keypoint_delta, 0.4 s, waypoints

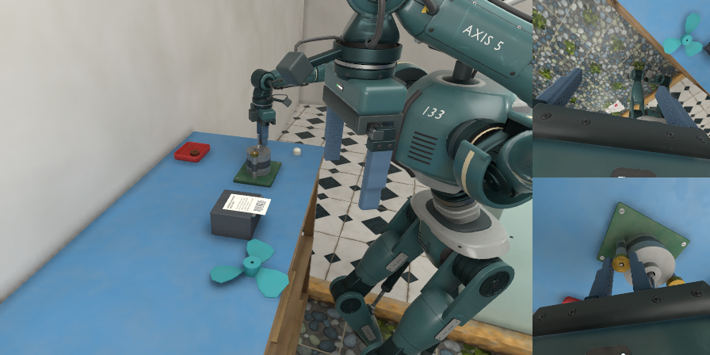R -7 529 1196, 0 100 0, 40 0 -92, 25. L 104 220 403, 0 100 0, -19 0 98, 110. Base. Camera 635, 1 49 87, 100 -1 0

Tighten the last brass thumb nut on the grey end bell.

R500500500529499476471499523 L499500500502500501502500501 B500500500
